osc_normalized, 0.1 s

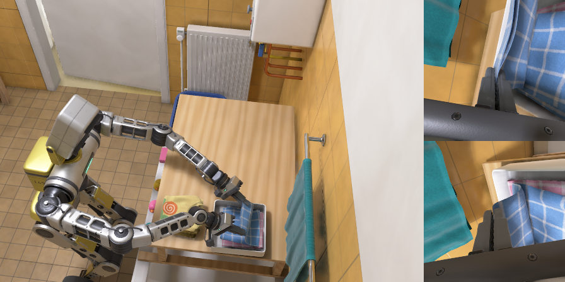R 755 -98 942, 83 11 -54, -54 -4 -84, 2. L 754 39 936, 81 -30 -51, -54 -5 -84, 2. Base. Camera 720 -892 2484, -8 62 -78, 98 18 4

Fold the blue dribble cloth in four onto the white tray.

[-0.033, 0.002, -0.029, -0.007, 0.048, 0.000, 1.00, -0.032, 0.000, -0.029, 0.000, 0.053, -0.007, 1.00, 0.000, 0.000, 0.000]
